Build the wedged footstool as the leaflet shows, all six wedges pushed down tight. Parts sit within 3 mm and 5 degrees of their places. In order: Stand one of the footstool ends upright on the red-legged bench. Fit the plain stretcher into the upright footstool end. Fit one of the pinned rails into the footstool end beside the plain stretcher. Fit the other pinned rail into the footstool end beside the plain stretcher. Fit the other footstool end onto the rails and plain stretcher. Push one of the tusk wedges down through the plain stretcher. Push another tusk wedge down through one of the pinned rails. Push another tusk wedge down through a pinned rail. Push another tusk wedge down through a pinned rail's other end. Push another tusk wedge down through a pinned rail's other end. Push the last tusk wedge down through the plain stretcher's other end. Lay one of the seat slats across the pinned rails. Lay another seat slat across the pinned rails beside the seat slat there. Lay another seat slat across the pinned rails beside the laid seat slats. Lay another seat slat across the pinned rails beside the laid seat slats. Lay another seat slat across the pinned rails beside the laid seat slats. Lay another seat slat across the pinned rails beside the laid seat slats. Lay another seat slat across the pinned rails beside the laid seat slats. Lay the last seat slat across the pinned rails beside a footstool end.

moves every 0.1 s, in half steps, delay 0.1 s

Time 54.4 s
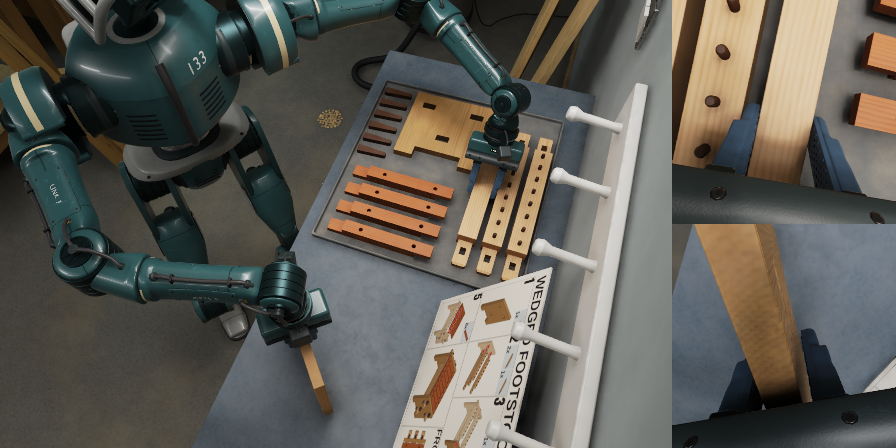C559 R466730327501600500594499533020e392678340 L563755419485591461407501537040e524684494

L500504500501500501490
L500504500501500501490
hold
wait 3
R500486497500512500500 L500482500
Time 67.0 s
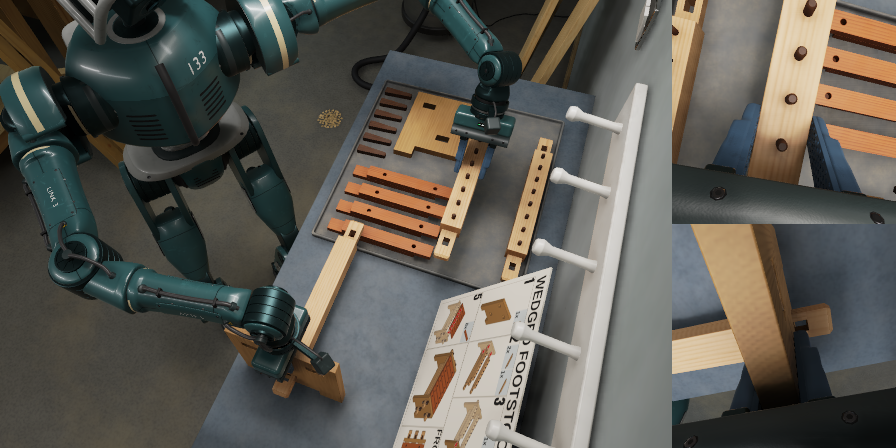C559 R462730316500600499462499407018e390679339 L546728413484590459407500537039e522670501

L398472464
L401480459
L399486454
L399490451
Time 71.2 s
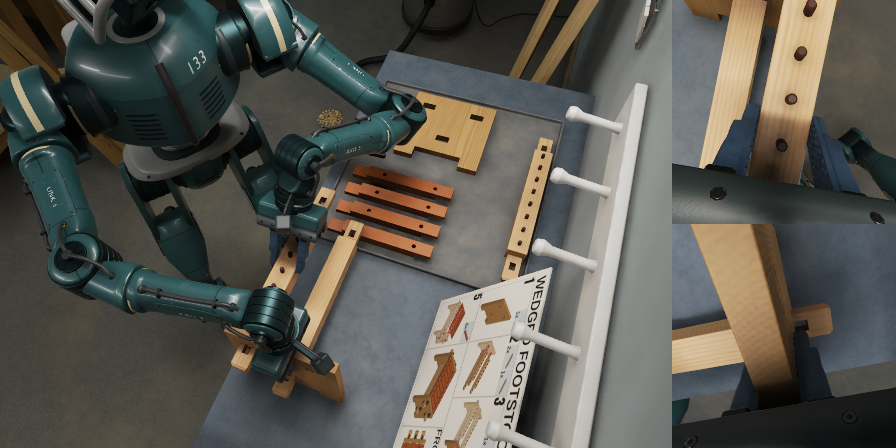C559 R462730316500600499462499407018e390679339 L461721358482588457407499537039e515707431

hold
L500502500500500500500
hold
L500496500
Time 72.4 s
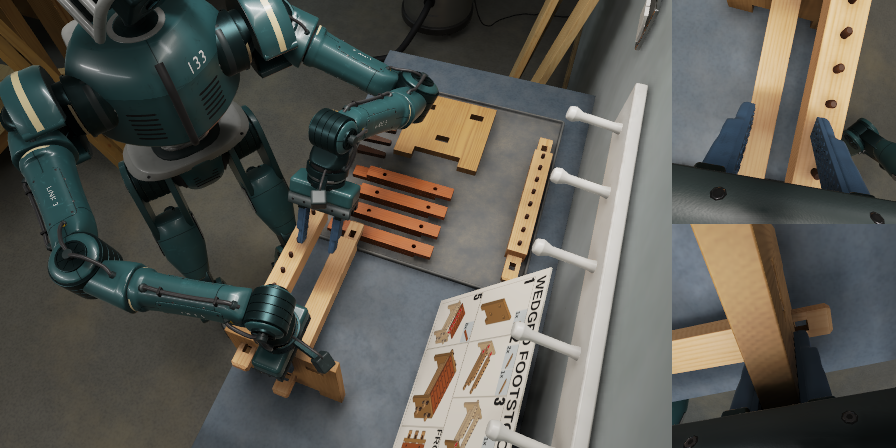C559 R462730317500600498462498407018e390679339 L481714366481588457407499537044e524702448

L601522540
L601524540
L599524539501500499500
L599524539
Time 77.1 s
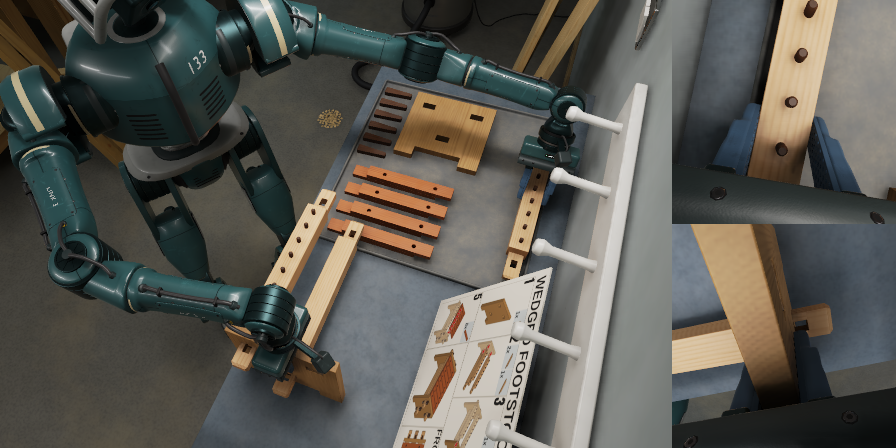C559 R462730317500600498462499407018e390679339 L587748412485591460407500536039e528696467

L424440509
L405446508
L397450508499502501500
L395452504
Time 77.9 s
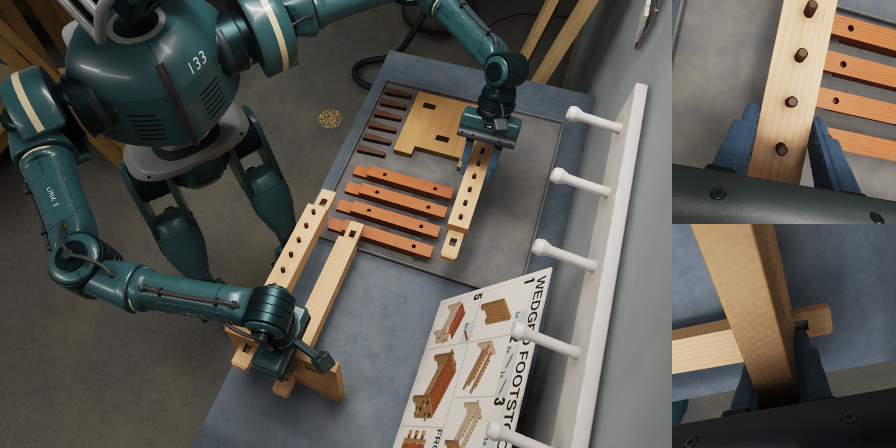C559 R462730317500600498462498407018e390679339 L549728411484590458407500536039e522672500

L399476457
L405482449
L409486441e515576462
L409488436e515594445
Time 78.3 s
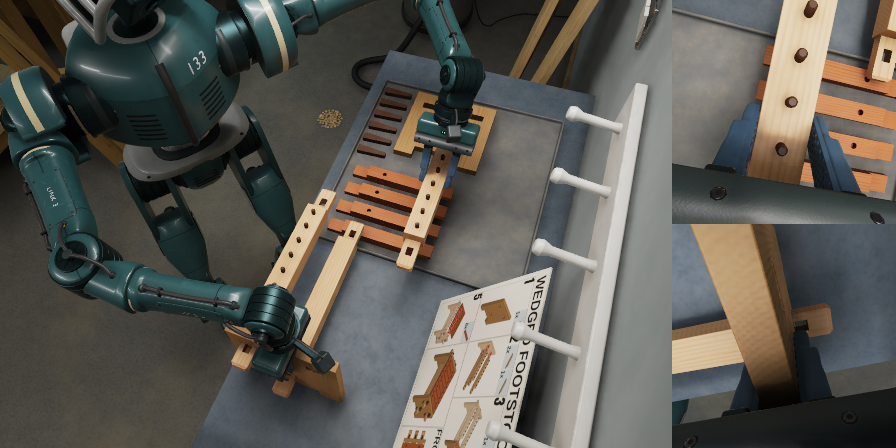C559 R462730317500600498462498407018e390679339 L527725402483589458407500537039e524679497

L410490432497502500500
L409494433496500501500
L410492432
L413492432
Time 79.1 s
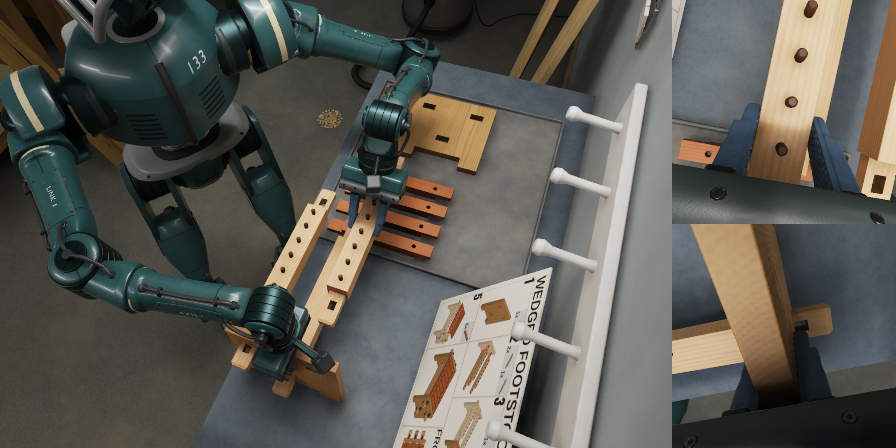C559 R462730317500600498462499407018e390679339 L494722373482589457407499537039e524705459

L480496463
hold
hold
hold
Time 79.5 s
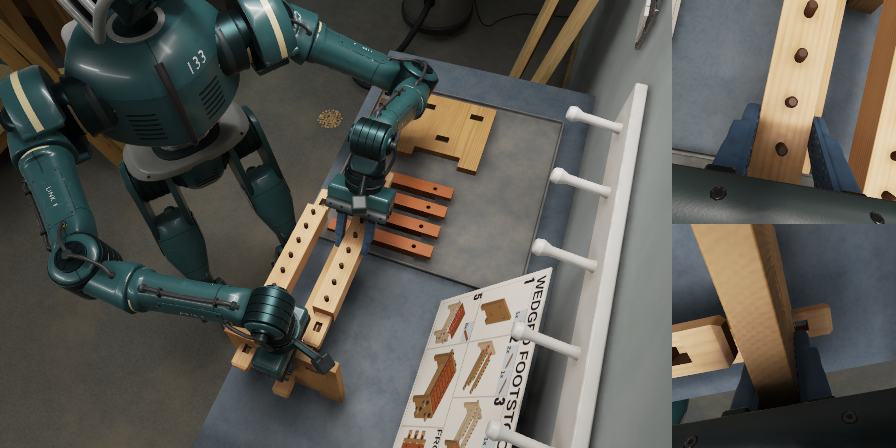C559 R462730316500600499462499407018e390679339 L491722367482588457407499537039e523706453

hold
L514498483
L527498470
L521496467
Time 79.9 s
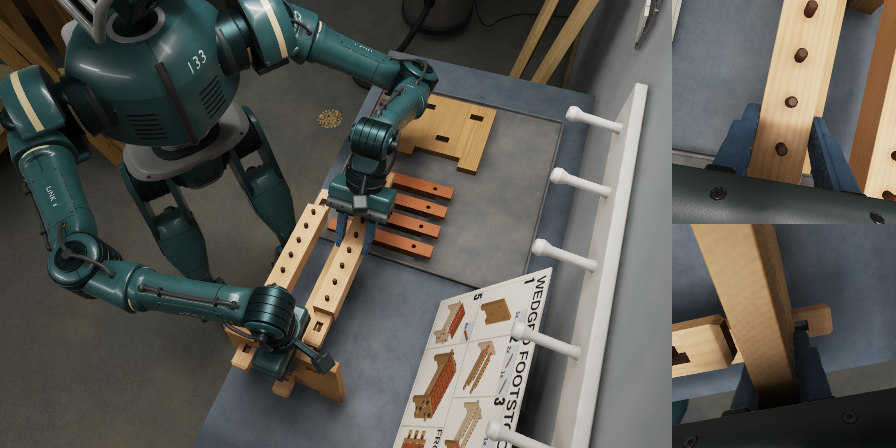C559 R462730317500600498462498407018e390679339 L493722365482588457407499537039e523706452

L507498473
L498498476
L494498480
L496498487
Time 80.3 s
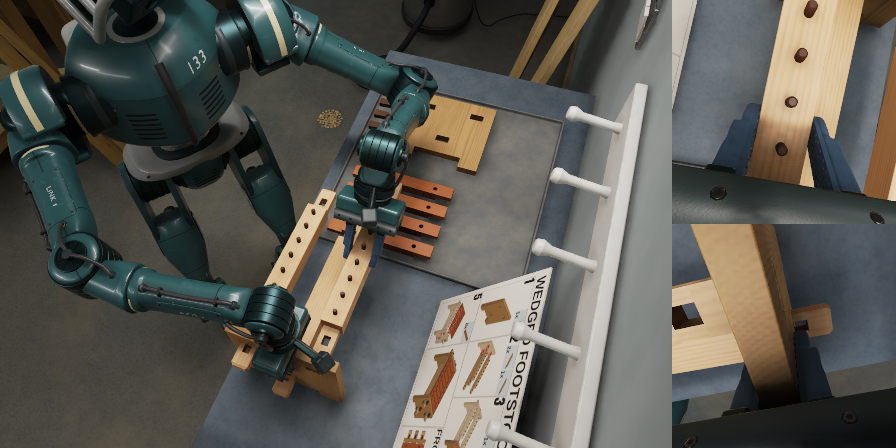C559 R462730317500600498462499407018e390679339 L494722359482588457407499537039e522706447

L497498494
hold
L500498500
L499498496
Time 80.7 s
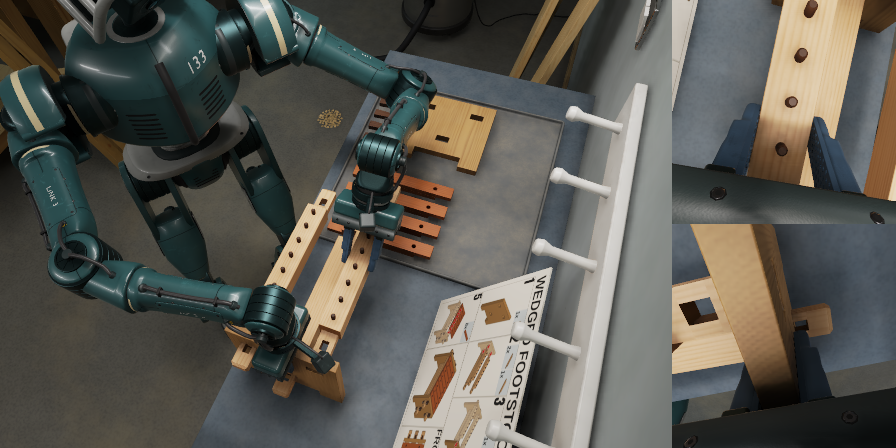C559 R462730317500600498462498407018e390679339 L494722358482588457407499537039e521706446

L491498477
L481496459
L478496454
L481498459
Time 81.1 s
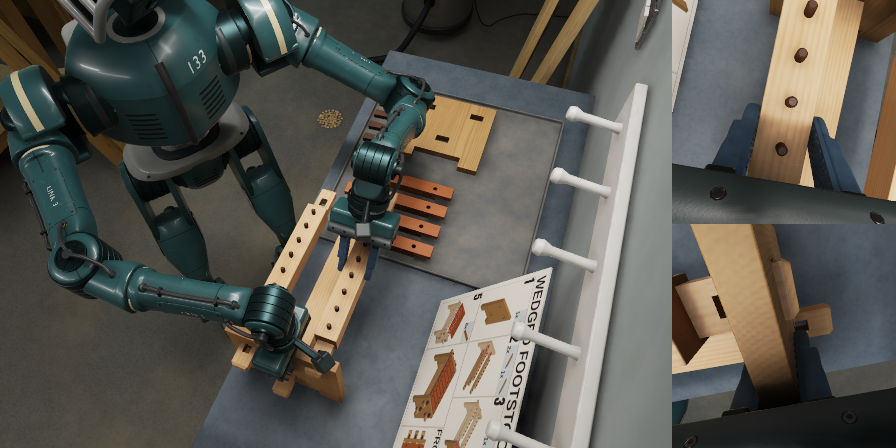C559 R462730317500600499462499407018e390679339 L491721352483589457407500537039e519706439

L486498466
L487498473
L493502485497502503500
L499506496494502503500
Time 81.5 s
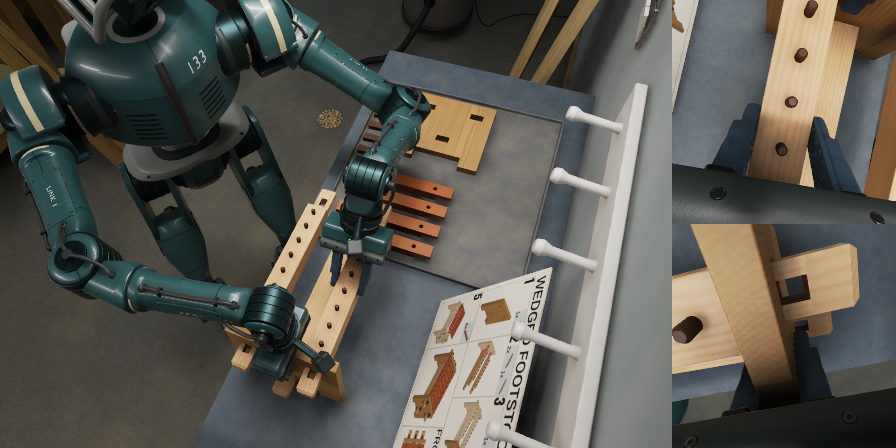C559 R462730316500600499462499408018e390679339 L489722346482588456407499537039e517706434

hold
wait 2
L500500500500500500500
hold
hold
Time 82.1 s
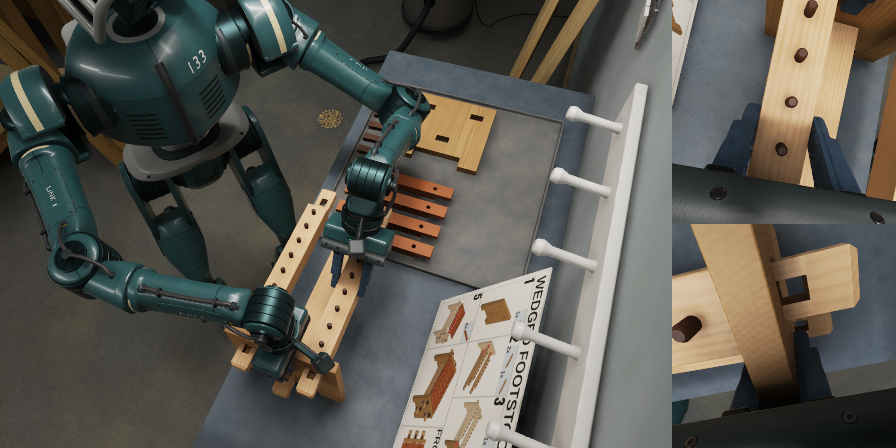C559 R462730316500600499462499408018e390679339 L489722346481587455407499537039e517707435

hold
hold
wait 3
L500498500500500500510
L500500500
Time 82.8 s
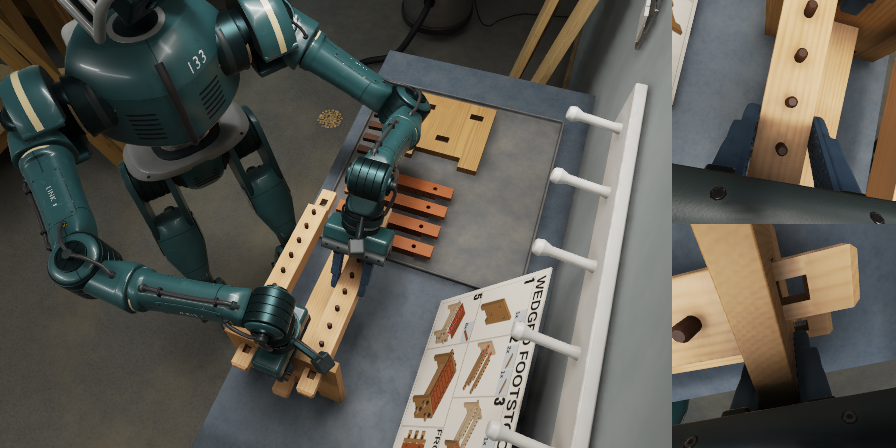C559 R462730316500600498462498408018e390679339 L489722346481587455407499537044e517707436

L501502499
R499508499
hold
L500484500
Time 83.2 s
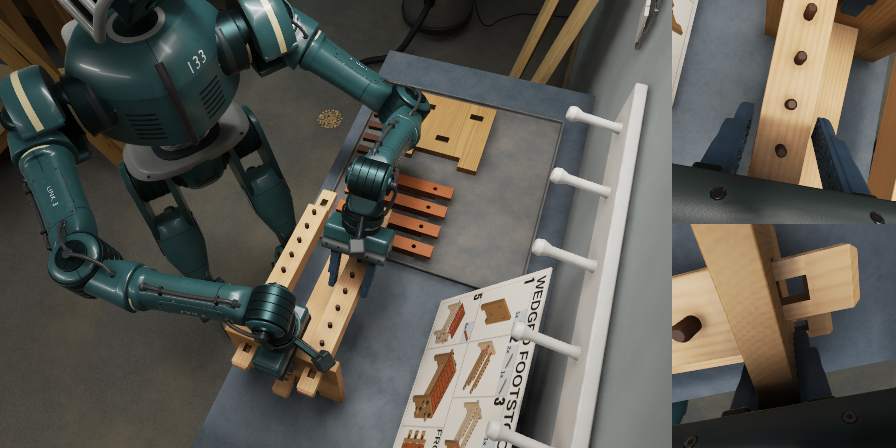C559 R462730317500600498462498408018e391678340 L489722346481587455407499537049e517707436

L500456500
L511444514501494501500
L530454538506486503500
L551470562509478503500
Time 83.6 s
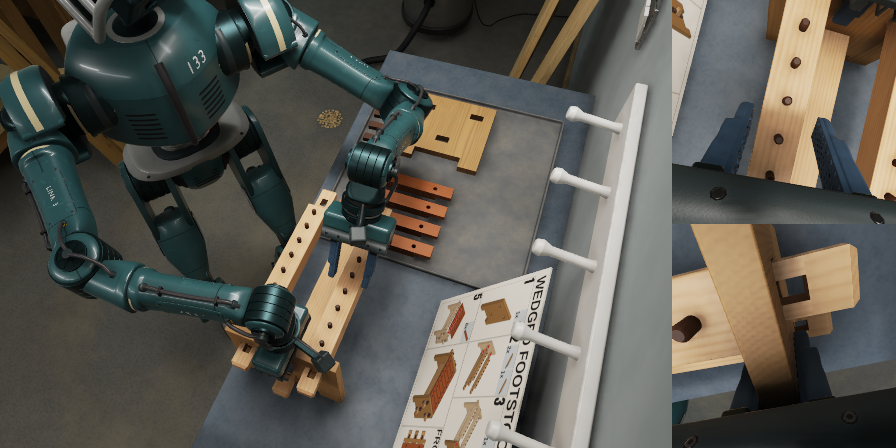C559 R462730317500600498462498408018e391678340 L491714349482587455406498534049e518704434

L563484576510472504500
L569494584511468506500
L570496586513466504500
L567498586513468504500
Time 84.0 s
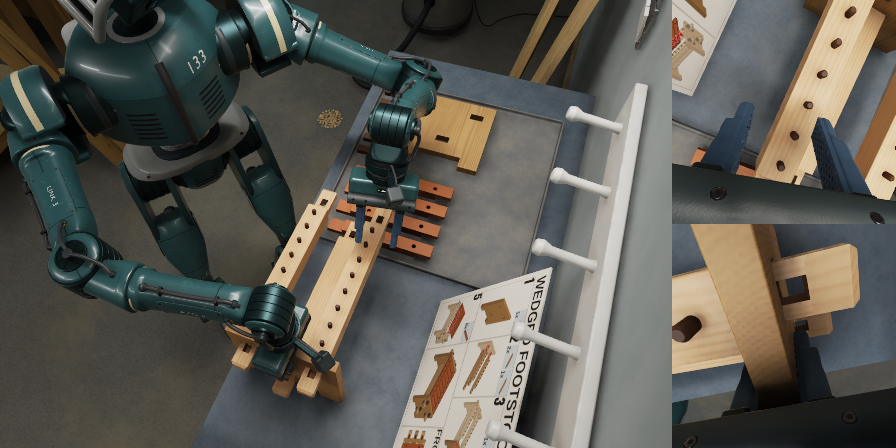C559 R462730317500600498462498408018e390679340 L505710367489590458401493511049e525700451

L566500587513468504500
R497508497507498499500 L566504590513466504500
R497508494508498497500 L562508591513466504500
R496508493511498497500 L557514593514466506500
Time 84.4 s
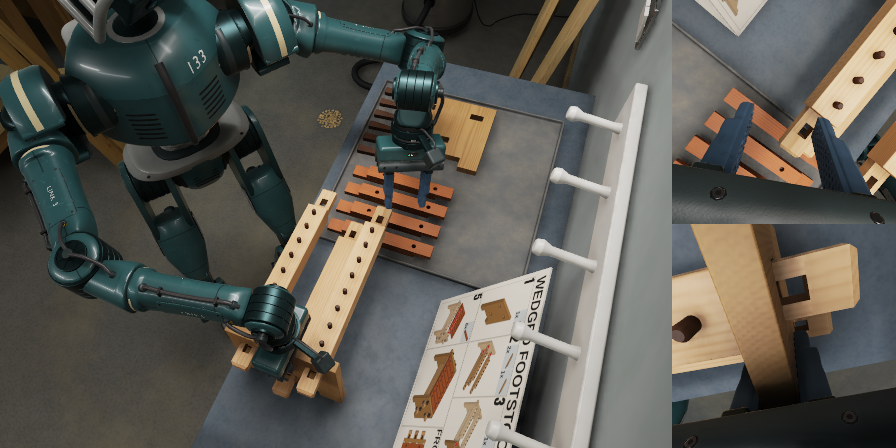C559 R462730316500600499462499408018e390679339 L518710387496593464402490486049e528695471

R497506494511498497500 L553520594513466507489e494446612
R497506494511498497500 L552524596513464507500e487418616
R497506494513500496500 L552526596513464504500e476388613
R497506494513500496500 L550524594513466504500
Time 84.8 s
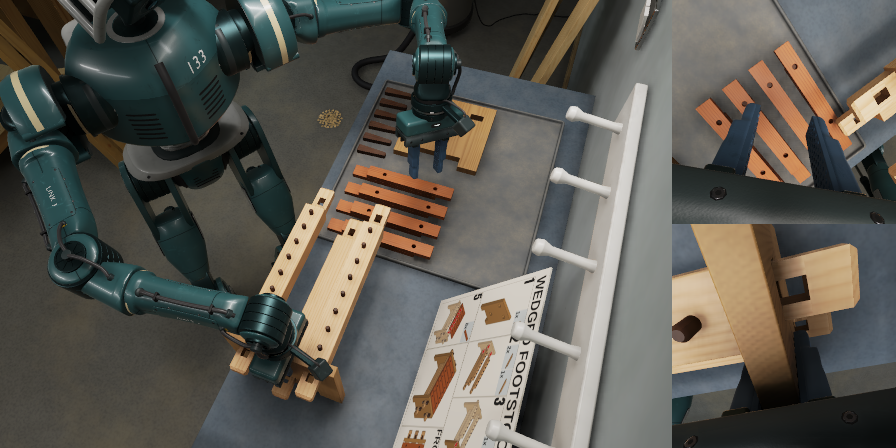C559 R461730315502600503462503407018e390679339 L529715407500596472409488460038e525679495

R497506494513500496500 L548524594514468506500
R497506494513500496500 L548522594514466506500
R497506494513500496500 L550524594513466504500
R496506496513500496500 L550524597513466504500
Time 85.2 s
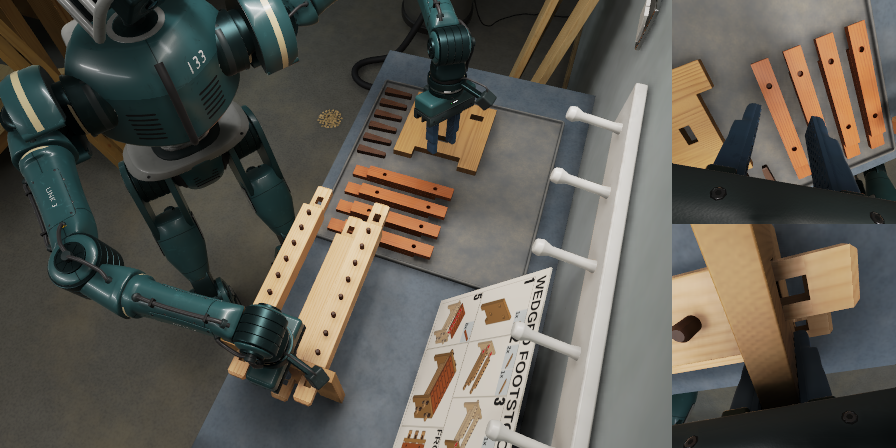C559 R461730314504600507462508408018e390679339 L539719428503598481422490438038e515654508

R497506497513500496500 L549524596513466504500
R497506497513500496500 L548522594514466506500
R497506497513500496500 L548522594514464506500
R497506497513500496500 L549526593511466506500
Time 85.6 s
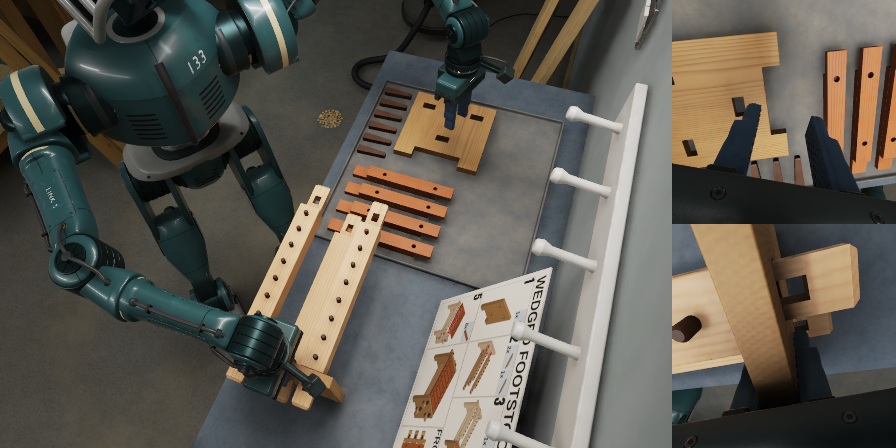C559 R460730312505599511463512408018e390679340 L549724448503600491441494419038e508646512

R497506497513500496500 L550530594511468506500
R499506499513500496500 L549538587510474504500
R499504499513500496500 L547546580509478503500
R499504499513500496500 L547554569507484501500
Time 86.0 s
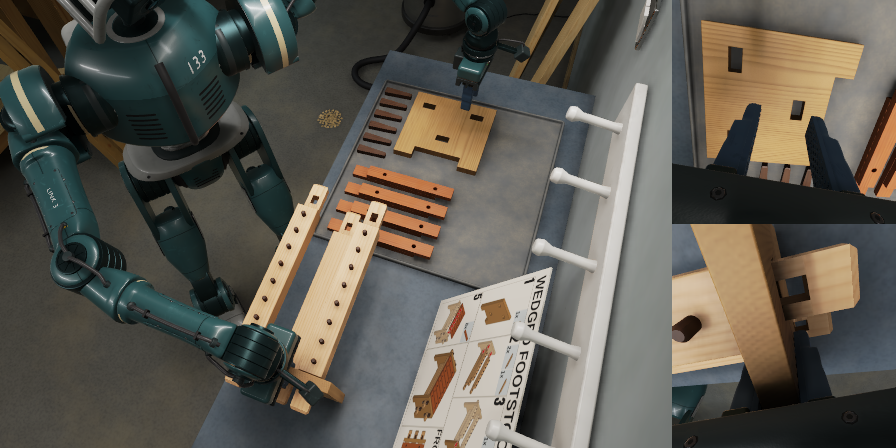C559 R460730311507599515463516409018e391680340 L559731467501600497459498409038e508646512

R497504497514500494500 L546560562504490501500
R499504499514500494500 L542562552503494500500
R499502499514500494500 L536558541
R499502501 L524542527
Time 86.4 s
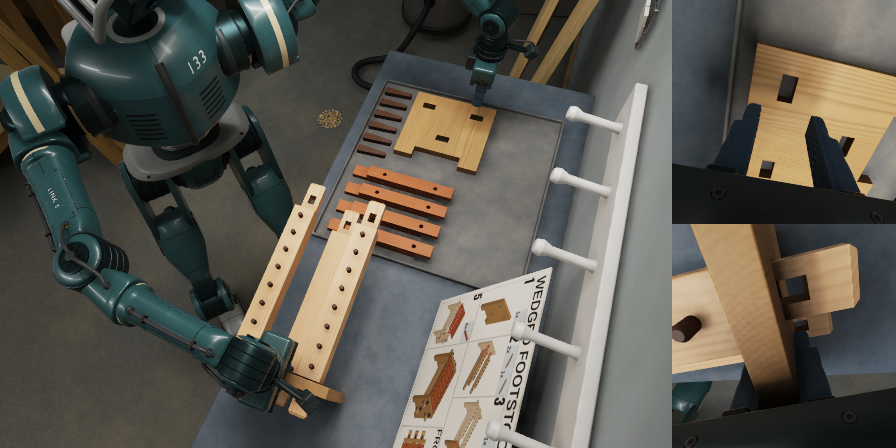C559 R459730310508598519463521409018e392680340 L568743479500600499464500407038e512652511

L511520514
hold
hold
L501504499
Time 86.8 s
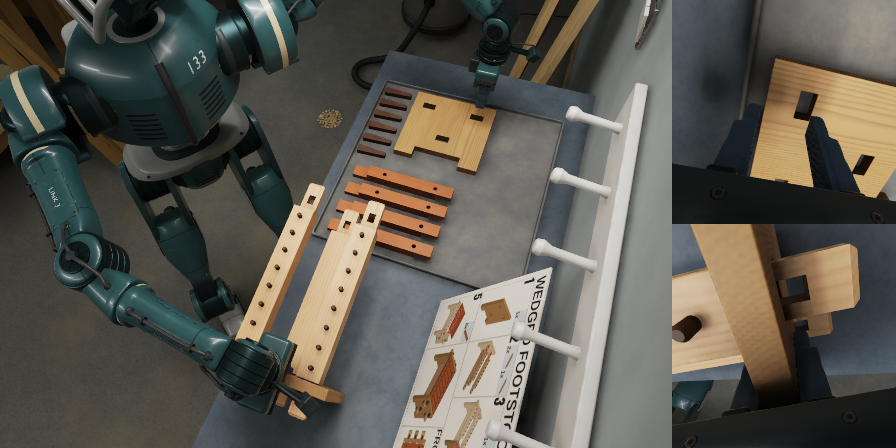C559 R459730310509598519463521409018e392680340 L569746481501600500464500407038e513653510

L501526501501500501500
L500550503
L500554503
L500546503
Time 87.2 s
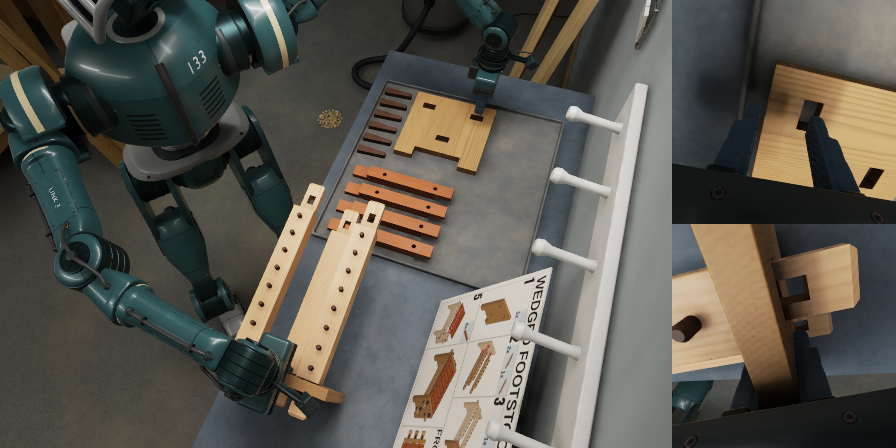C559 R459730310508598519463521409018e392680340 L570754482500600500463500407038e515657509

L499538501
L499534499
L500520500
hold
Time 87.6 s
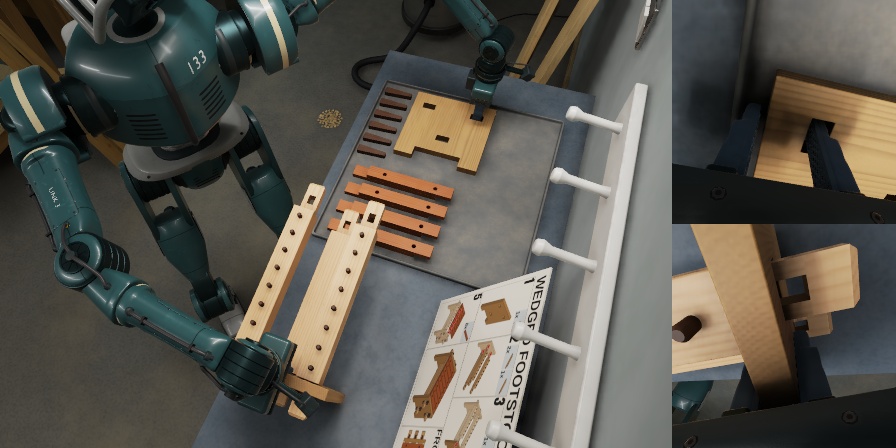C559 R459730310509598519463521409018e392680340 L570760482500600500464501407038e517661508

hold
L500504500499500501462
hold
hold
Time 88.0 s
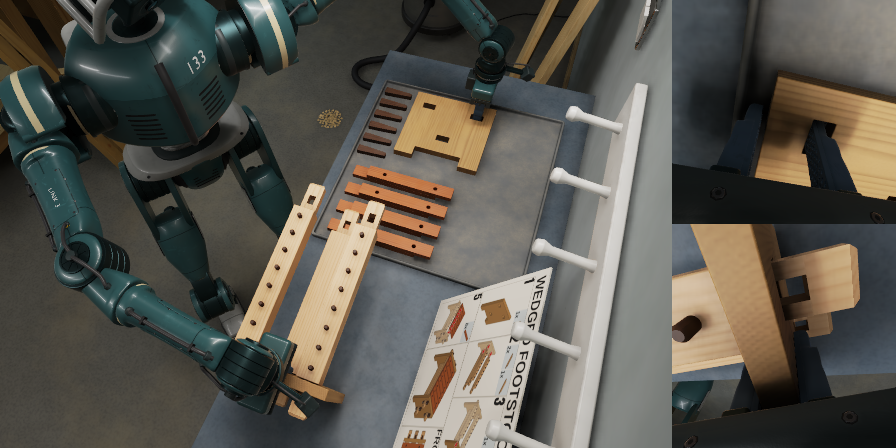C559 R459730310508598519463521409018e392680340 L570760483500600501464501407031e517661508

hold
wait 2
L517484486510512496500
L537462477523520491500
L548446477530522487500
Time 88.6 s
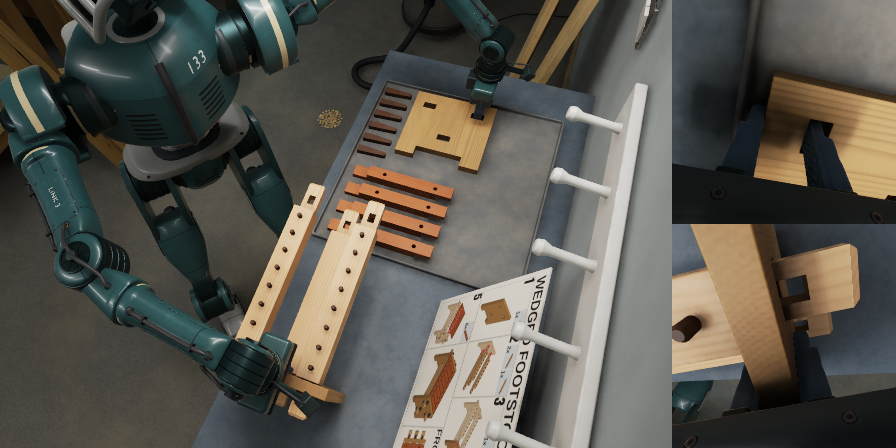C559 R459730310508598519463521409018e392680340 L572758480502600505458505409031e518662506

L546444476527520484500
L544446473525522483500
L539446469525524483500
L535448467524522481500
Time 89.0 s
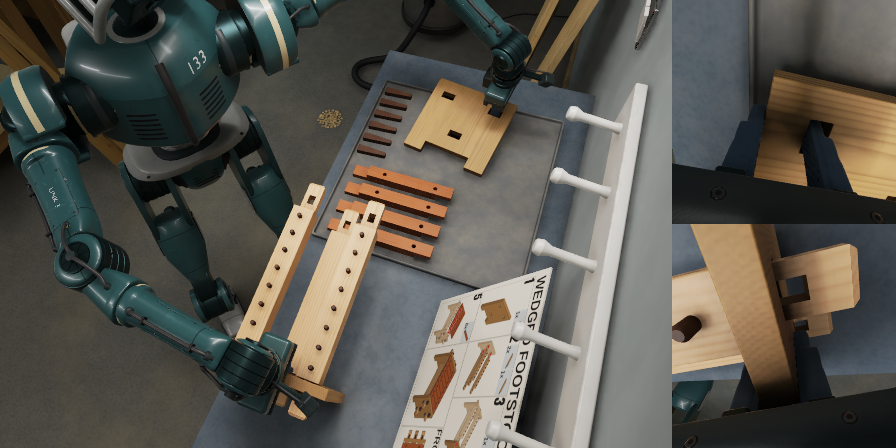C559 R459730310508598519463521409018e392680340 L580748476514596522448526419031e519665504

L529446464522522480500
L525448463522522480500
L519452463521522479500
L515456462521522479500
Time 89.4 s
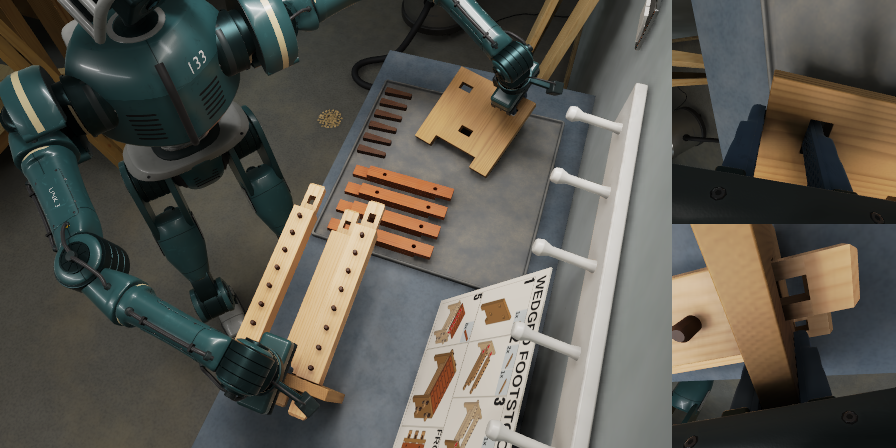C559 R459730310508598519463521409018e392680340 L588737468535586537441551438031e522671501

L512456462520522477500
L507458462518522476500
L502462463518522476500
L497464463518524473500
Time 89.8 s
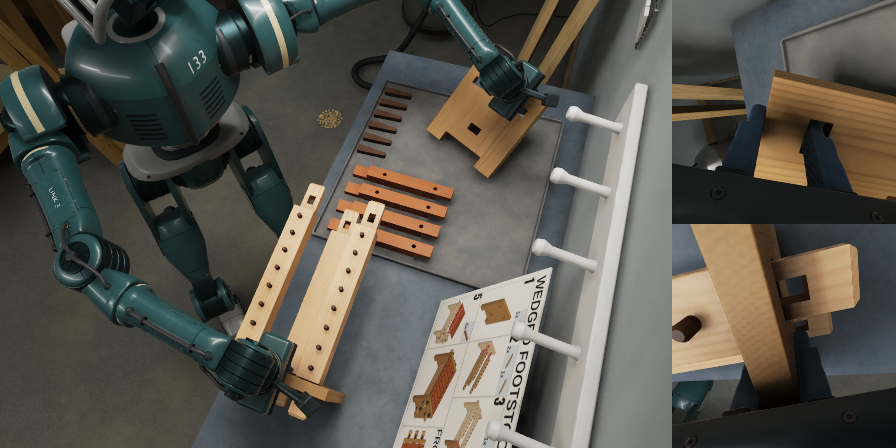C559 R459730310509598519463521409018e392680340 L590728460556572541442569456031e523674499

L494466466515524473500
L490468468515522473500
L488470469514522472500
L481472470512522470500
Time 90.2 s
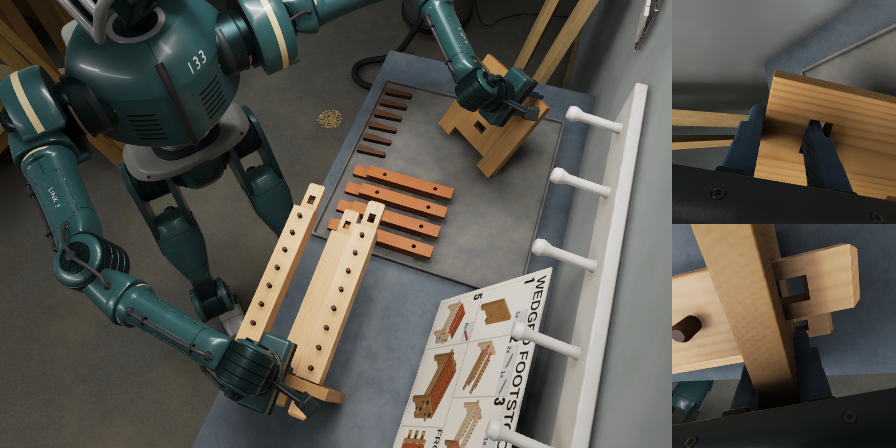C559 R459730310508598519463521409018e392680340 L588721452575554538452584475031e523674499

L477474475511522469500
L474478478511522469500
L474482480508524469500
L472484486508524469500
